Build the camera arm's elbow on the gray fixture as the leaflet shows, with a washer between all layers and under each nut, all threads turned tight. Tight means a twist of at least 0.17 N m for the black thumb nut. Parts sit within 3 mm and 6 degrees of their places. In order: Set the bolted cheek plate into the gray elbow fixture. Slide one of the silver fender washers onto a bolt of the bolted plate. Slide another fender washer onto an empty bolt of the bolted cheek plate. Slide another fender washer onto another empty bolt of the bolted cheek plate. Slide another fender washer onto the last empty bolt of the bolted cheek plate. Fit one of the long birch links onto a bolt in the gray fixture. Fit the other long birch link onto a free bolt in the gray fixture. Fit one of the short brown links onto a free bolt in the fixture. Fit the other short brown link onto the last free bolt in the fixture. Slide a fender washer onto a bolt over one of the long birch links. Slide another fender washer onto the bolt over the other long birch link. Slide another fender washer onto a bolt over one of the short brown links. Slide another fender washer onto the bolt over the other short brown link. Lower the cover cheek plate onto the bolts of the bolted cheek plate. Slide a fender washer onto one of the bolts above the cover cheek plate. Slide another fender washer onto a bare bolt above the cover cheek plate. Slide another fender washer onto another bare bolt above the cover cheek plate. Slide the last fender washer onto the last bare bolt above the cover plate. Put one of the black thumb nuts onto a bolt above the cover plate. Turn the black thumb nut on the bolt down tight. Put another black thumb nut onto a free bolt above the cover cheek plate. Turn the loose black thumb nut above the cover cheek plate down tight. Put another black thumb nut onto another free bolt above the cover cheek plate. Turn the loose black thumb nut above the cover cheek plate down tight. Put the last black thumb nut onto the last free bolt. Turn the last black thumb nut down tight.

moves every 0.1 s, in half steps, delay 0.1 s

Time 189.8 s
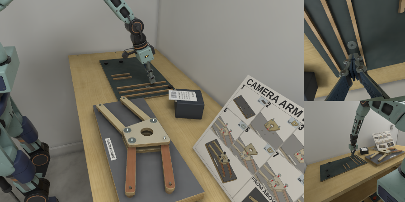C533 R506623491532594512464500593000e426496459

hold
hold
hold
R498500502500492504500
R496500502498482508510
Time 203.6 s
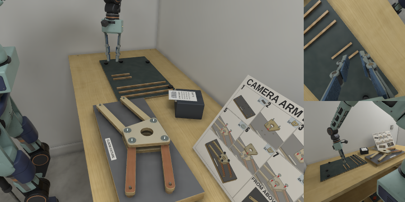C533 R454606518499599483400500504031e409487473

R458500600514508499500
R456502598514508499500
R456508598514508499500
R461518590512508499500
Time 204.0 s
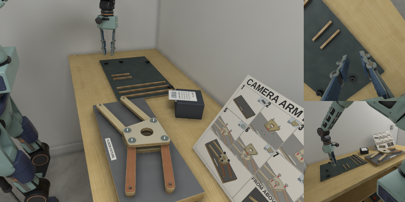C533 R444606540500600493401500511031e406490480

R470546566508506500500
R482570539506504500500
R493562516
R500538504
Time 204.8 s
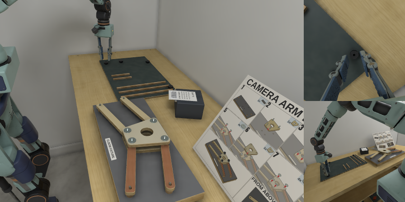C533 R437621555500600500401500515034e406501491

hold
hold
R500514500
R502528500
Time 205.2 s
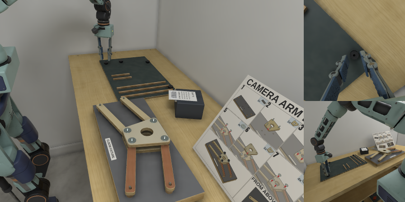C533 R437621555500600500401500515034e406501490

R502530500
R500522500
R500512500
R500504500
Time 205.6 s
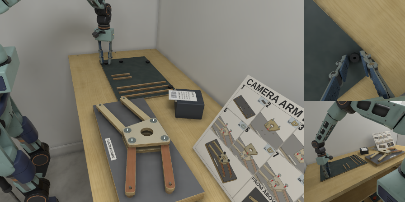C533 R437627555500600500401500515034e407504492

R500502500
R500500500500500500482
R500500500
hold
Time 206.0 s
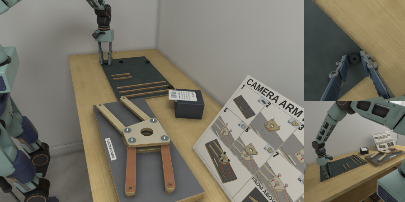C533 R437627555500600500401500515031e407504492

hold
hold
R500500500500500500492
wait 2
R500478500
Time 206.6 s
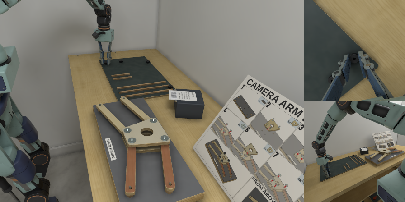C533 R437627555500600500401500515023e407504492

R500452500
R502422496
R505408486500500500500
R518418459
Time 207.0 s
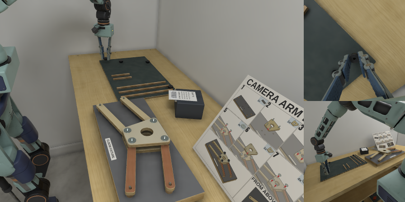C533 R438618555500600500401500515023e406499489

R532444430
R541474410
R544494404
R544502402498502500500
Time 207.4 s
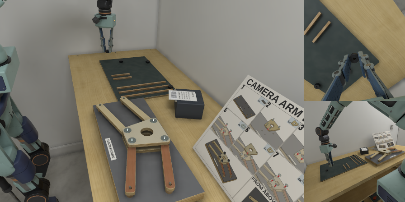C533 R444605541500600501401500515023e406487478

R546502402
R546500400
R546502400
R544502404
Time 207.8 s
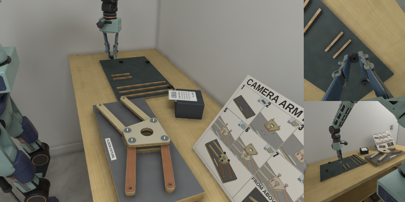C533 R453605520500600500401500516023e408482466

R544502402500502500500
R544500402
R546502402
R546502402
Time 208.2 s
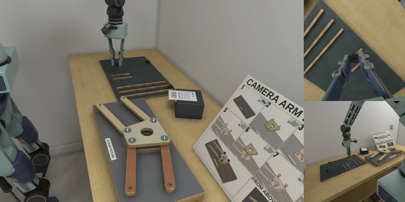C533 R463606499500600501401500517023e411480455

R544502402
R544500402498502500500
R546500402
R546502402
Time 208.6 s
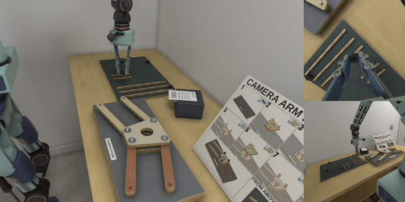C533 R473606477500600500402500517023e414479444

R546502400
R546500400500502500500
R546502400
R546502402
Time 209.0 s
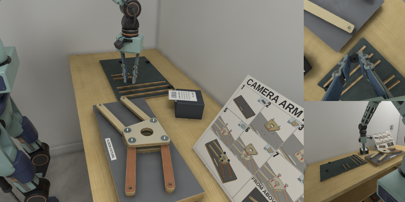C533 R483606456500600500402500518023e418481434

R544502402
R546502402
R546502400500502498500
R546502402
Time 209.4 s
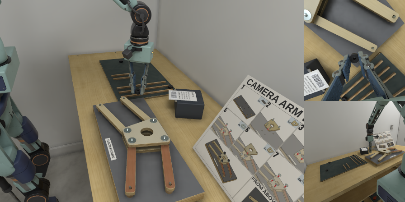C533 R492606434499600500402499519023e422486424

R544500402
R544502404498502500500
R546502400
R546502400
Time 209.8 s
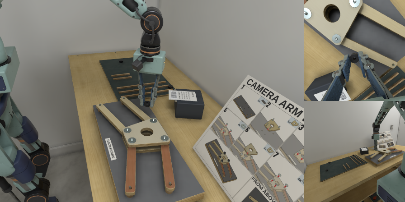C533 R502607413500600500402500520023e426493414

R546502402
R544502404
R539502414500502498500
R528502436
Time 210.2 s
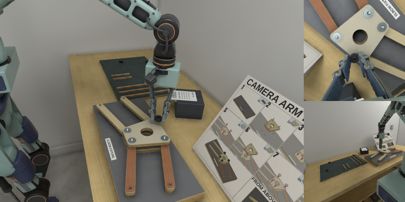C533 R512607392499600500402499520023e432505405

R518500461
R509500484
R504500494
hold
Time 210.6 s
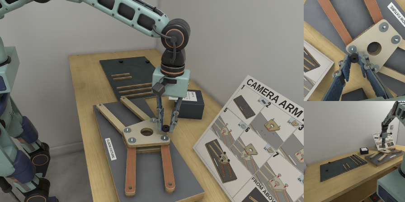C533 R516607382500600500402500521023e434513402

hold
hold
R498502492
R497506484
R495508480
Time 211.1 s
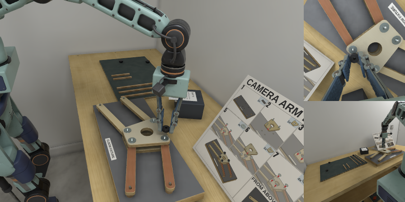C533 R516607381500600500402500521023e434513401

R497506484
R499506490
R498506498
R500508500
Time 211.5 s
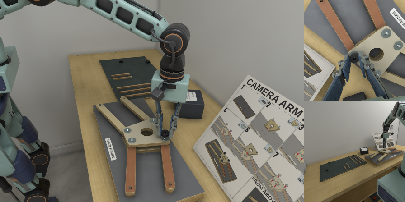C533 R516609378500600500402500521023e434515400

R500506500
R500504500
R500504500
hold
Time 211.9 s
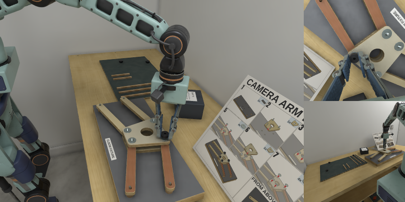C533 R515610378500600500402500521023e434515400

hold
R500504500500544500500
R500504500500590500500
R500502500500608502500
R500502500500608502500
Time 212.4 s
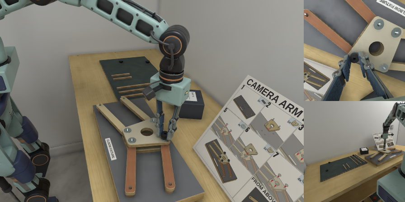C533 R515610378500600500419500559023e435515401

R500502500500608500500
R500502500500608500500
R500502500500608502500
R500502500500606502500
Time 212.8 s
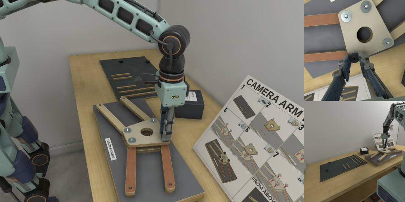C533 R515610378500600500487500599023e436514405

R500502500500606502500
R500504500500606500500
R500504500498608500500
R500504500498608502500
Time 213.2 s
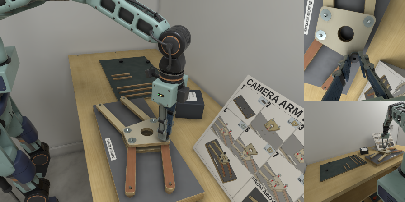C533 R515610378501600500562499578023e437515408

R500504500500606502500
R500504500500606502500
R500504500500606502500
R500504500500608502500
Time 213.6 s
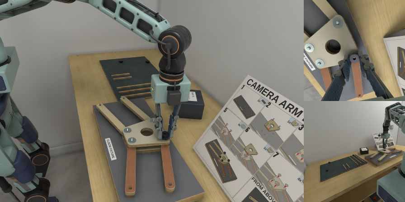C533 R516610378500600500599500510023e438516412

R500504500500608502500
R500504500500600502500
R500502500500562502500
hold
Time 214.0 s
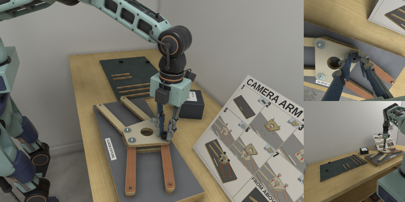C533 R516610378500600500580500440023e439517415

R498502500500502500500
R498502500500500500500
hold
R500502500500492500510
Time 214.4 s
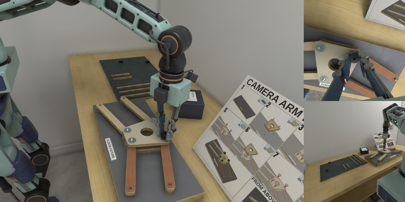C533 R516610378500600500578500437023e439517415

R500502500500456500507
R500502500500418500500
R500498498500400500500
R502498500500394500500
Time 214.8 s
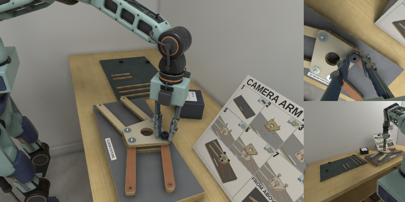C533 R515610378500600500596500473030e439516414

R502498500500394500500
R500500500500394500500
R500500500502394500500
R500500500502394500500
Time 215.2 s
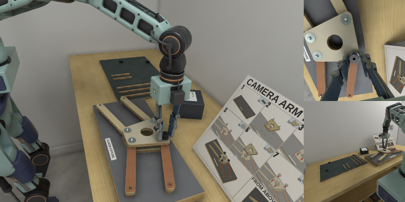C533 R516610378500600500586500550030e438516411

R500502500500396500500
R500500500500396498500
R500500500502394500500
R498500498500396500500
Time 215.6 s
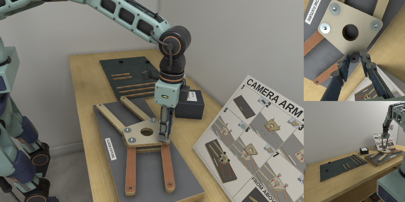C533 R516610378500600500525500597030e437515407

R500500500500396500500
R500498502500394500500
R500500500502396500500
R500502500502396500500
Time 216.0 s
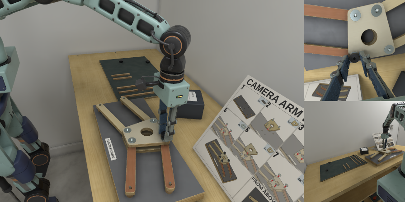C533 R516610378500600500449500586030e436515404

R500500500500396498500
R500500502500394498500
R500500500500394500500
R500500500500396500500
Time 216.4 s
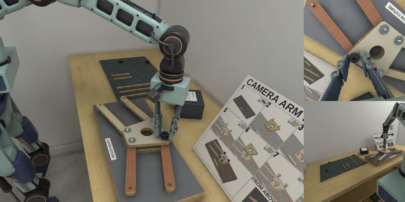C533 R515610378500600500403500525030e434515400

R500500500500394500500
R500500500500410500486
R500500498500486500500
R500500500500566500500
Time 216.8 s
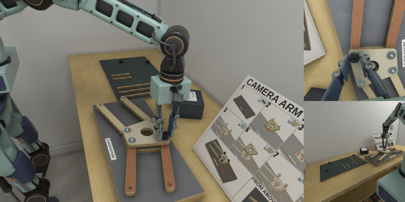C533 R515610378500600500408500460024e434516397

R500500500500604500500
R500500500500612500500
R500500500500612500492
R500500500500612500500
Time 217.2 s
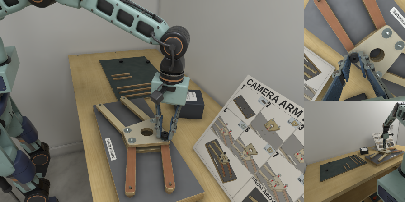C533 R515610378500600500406500533023e434515400

R500500500500612502500
R500500500500612502500
R500500502498612502500
R500500502500612502500
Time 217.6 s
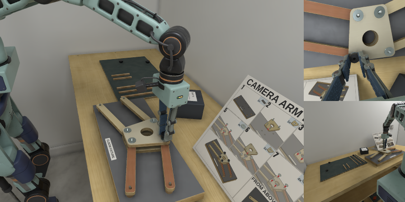C533 R516610378500600500462500593023e436515403

R500500502500610500500
R500500500500610500500
R500500500500612502500
R500500500500610502500
